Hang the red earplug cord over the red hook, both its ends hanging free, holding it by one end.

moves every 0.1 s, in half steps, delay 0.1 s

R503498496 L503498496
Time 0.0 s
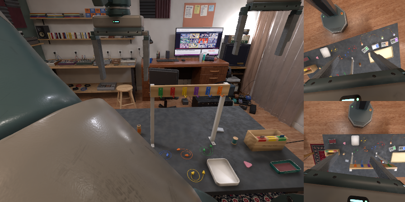C527 R590524382500600500401500510128e650472323 L479540364500600500401500510128e433465292

R503502496 L503500496
R503510496e495514503 L503508496e503512507
R503522496e495528503 L502520498e503524507
R503536496e495542503 L502536498e503540507
R502548498e497554506 L502548498e503548507
R502560498e499560506 L503560496e501554508
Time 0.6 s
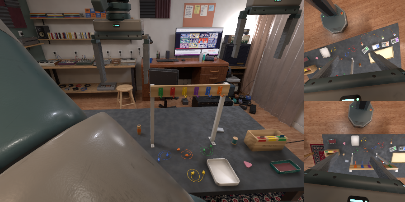C527 R590527382500600500401500510128e650475323 L479543364500600500401500510128e433468292

R502562498e501562506 L501560496e501556506
R503558496e499558504 L503556496e501556506
R503552496e497558504 L503552496e503554507
R503550494e497556504 L503552496e503554507
R503552496e497558504 L503552496e503554507
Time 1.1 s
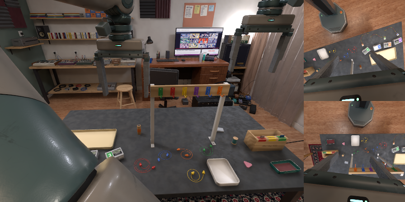C527 R590540382500600500401500510128e651487323 L479555364500600500401500510128e433479292

R503552496e495556503 L502550498e503554507
R502552498e495558503 L502552498e503554507
R501552496e495558503 L502552498e503554507
R501550496e495558503 L503550496e503554505
R501552496e495558503 L503550496e503554505
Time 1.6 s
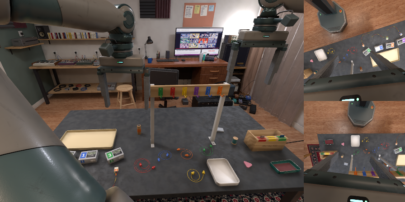C527 R590551382500600500401500510128e651498323 L479566364500600500401500510128e433491292

R503550496e495558503 L503550496e503554505
R503554496e497558504 L503552496e503556507
R502554498e497558504 L502552498e501556506
R502552498e497558504 L502552498e501554506
R502550498e497556504 L500550498e503554507
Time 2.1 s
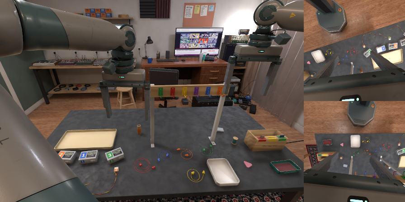C527 R590563382500600500401500510128e651511324 L479579364500600500401500510128e433504292

R503550496e497556504 L501550496e503554505
R503546496e496554501 L503546496e503552505
R503538496e492550501 L503536496e506550503
R503524496e492538501 L502524498e506536503
hold
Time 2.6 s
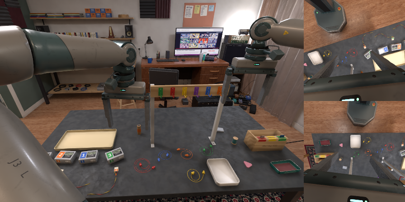C527 R590573382500600500401500510128e650520323 L479588364500600500401500510128e433513292

hold
hold
L504502499
L510510502500504500495
L521530508502510500500
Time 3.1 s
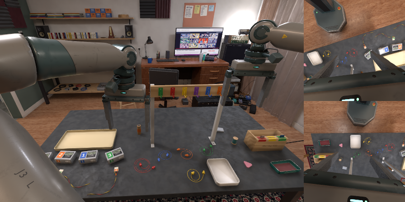C527 R590574382500600500401500510128e650522323 L479590364500600500401500510128e433515292

L534550516502516500476
L549574523502522498500
R502500498 L558592528502528498470
L562606531502534498500
L559612532505536497469e516546582
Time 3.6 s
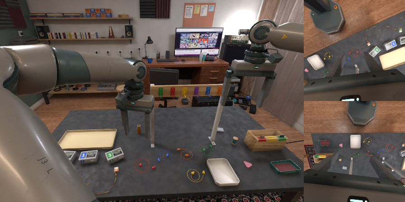C527 R590574382500600500401500510128e650522323 L487603368501600501403500524072e436517300

L555616532505538497500e514554584
L552618529505540497484e515558582
L546620526505542497500
L542622525507542497500
L534622524507542497500
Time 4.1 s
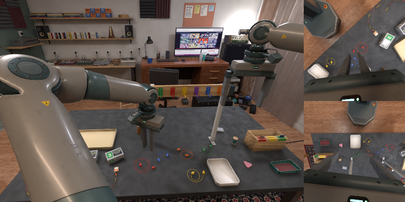C527 R590574382500600500401500510128e650522323 L498630376502600502415501553027e441529319

L527620521507542497500
L520608516506540499500
L512590512506534499500
L507562507504524499500
L504536503
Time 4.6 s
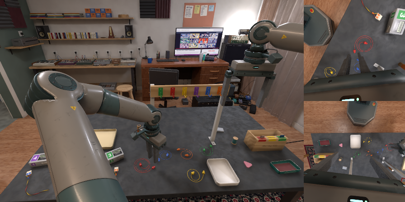C527 R590574382500600500401500510128e650522323 L502652379504600505432499573027e444539329

L502516500502506500500
hold
hold
hold
hold
hold
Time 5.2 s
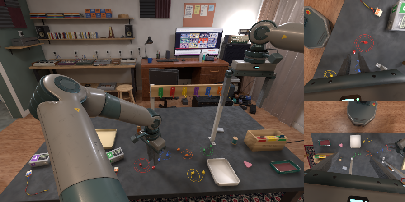C527 R590574382500600500401500510128e650522323 L502654380504600505434499575027e444540330

L501496496
L503494494
hold
L503496496
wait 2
L500512498
L500528498500502498500
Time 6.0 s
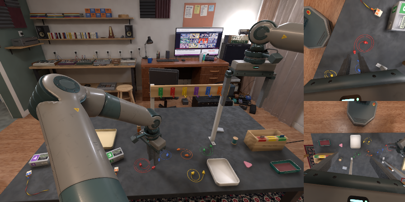C527 R590574382500600500401500510128e650522323 L502654379504600505434499575027e444540330

L501546496498504498500
L501556496
L501554496
L500542498500502500500
L502526498
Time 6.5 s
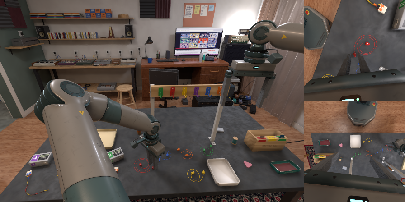C527 R590574382500600500401500510128e650522323 L502662379505600504435500576027e445545333

L500514498
hold
hold
L502498498
L502498498500500500472
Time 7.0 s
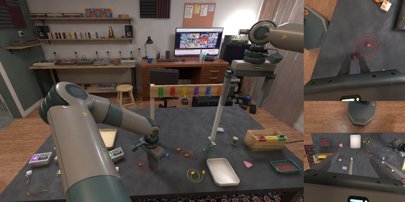C527 R590574382500600500401500510128e650522323 L502666379506600504436500577027e445547334

hold
hold
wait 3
L503486496
L503472496502498500500
L503438496504496499500
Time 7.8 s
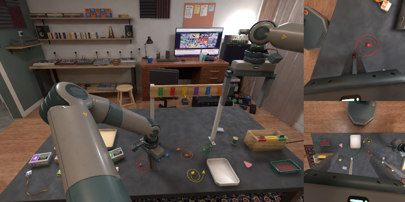C527 R590574382500600500401500510128e650522323 L502666379506600504436500577012e445547334

L503408496507494497500
L501378496510492491500
L501362496512490488500
L497354495513486484500e441464419
L494352499513486482500
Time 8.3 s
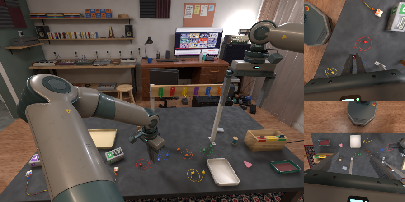C527 R590574382500600500401500510128e650522323 L502645379510599511432499573012e437536321

L489352502513484482500
L485352504516486480500
L483350505516484480500
L479350507516486480500
L476350508514484480500
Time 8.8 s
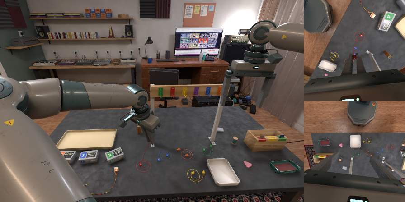C527 R590574382500600500401500510128e650522323 L500617380521595522425501566012e427533306

L474352510514486480500
L474350512514486478500
L474352512514486478500e477504456
L474352512512486478500e484502465
L474352512512486478500e491498472
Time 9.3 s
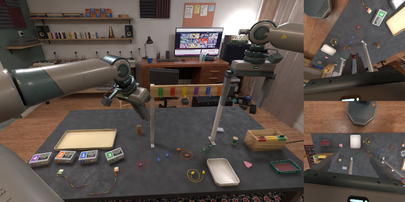C527 R590574382500600500401500510128e650522323 L494583382534587535418508557012e419533291

L476350512512486478500
L478350510512486478500
L480350509512486478500
L485350508512488476500
L489352504512488476500
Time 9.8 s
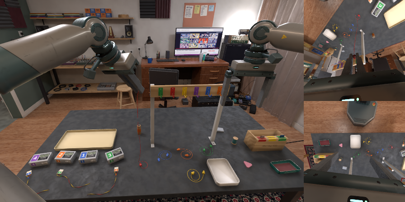C527 R590574382500600500401500510128e650522323 L489556385542579544415517551012e418531287

L493356503512488476500
L506362503512488476500
L519370505512488476500
L536384512511490473500
L548396516511490473500
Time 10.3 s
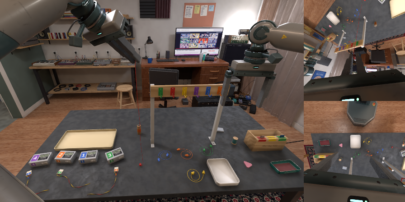C527 R590574382500600500401500510128e650522323 L488525387552566555415529545012e423523284

L557414522511490473500
L561430523511490473500
L565448523511492473500
L567464524511494473500
L569478524510494475500
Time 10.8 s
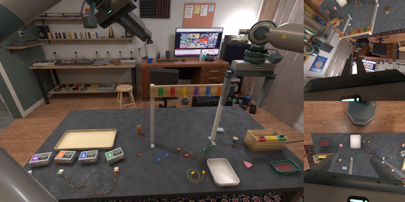C527 R590574382500600500401500510128e650522323 L499510391558553562419541541012e426519285

L573488527508494479500
L575492527507496481500
L577496527507496485500
L575496525504498487500
L573498525504498490500
